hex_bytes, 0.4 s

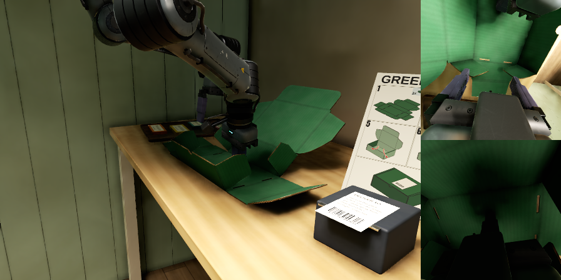R 76 306 820, 3 98 21, 52 17 -84, 0. L 15 208 961, -14 99 -8, -86 -16 -49, 94. Base. Camera 322, 0 28 96, 100 0 0

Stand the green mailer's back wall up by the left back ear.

800800800800800800FFF8079738F890F7FC7F9008800800800
